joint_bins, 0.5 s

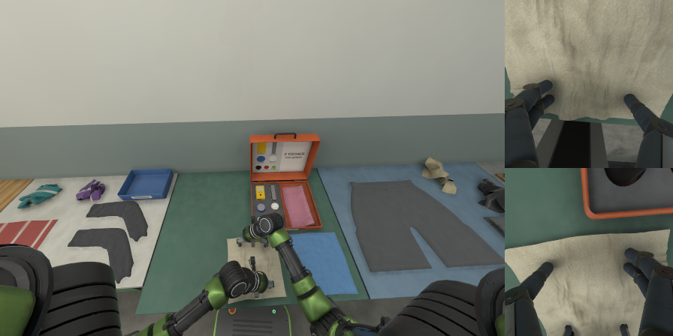R joints -29 -6 106 36 -84 115, 376 12 15, 0 -1 -100, 10 -100 1, 103, tips 0 -62 145, 12 59 146, -12 59 146. L joints -53 -29 124 22 -62 144, 207 -5 16, 0 0 -100, 10 -100 0, 103, tips 0 61 145, 12 -60 146, -12 -59 146. Torso joints 668. Base. Camera 109 4 852, 67 3 -74, 4 -100 0

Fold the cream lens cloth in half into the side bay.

128 128 128 128 128 128 153 128 135 128 128 124 129 128 124 128 128 128 128 128 128 128 163 128 126 129 128 129 128 128 131 128 128 128 128 128
